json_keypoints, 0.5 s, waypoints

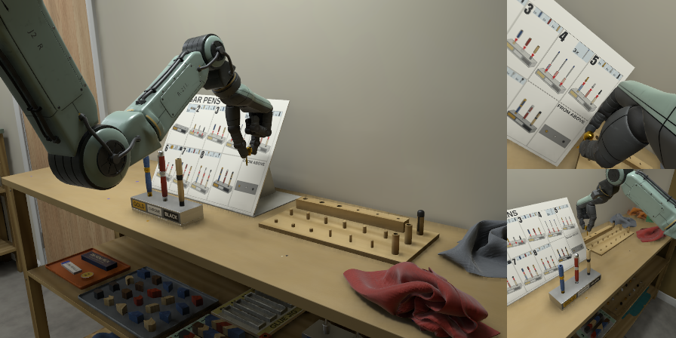R 601 316 167, 4 1 -100, 94 33 4, 4, tips 19 39 149, 21 70 150, 8 54 76, -13 52 68. Camera 134 -702 414, 41 88 -26, 90 -43 -4
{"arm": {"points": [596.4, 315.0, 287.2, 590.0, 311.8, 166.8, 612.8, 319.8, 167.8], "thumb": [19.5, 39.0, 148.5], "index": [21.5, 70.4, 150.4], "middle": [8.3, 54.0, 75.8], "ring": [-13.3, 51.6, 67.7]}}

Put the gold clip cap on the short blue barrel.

{"arm": {"points": [481.6, 440.0, 314.5, 477.3, 438.0, 194.2, 496.4, 444.0, 195.1], "thumb": [21.1, 48.3, 146.2], "index": [23.3, 61.4, 147.4], "middle": [8.3, 54.1, 75.7], "ring": [-13.3, 50.8, 67.4]}}
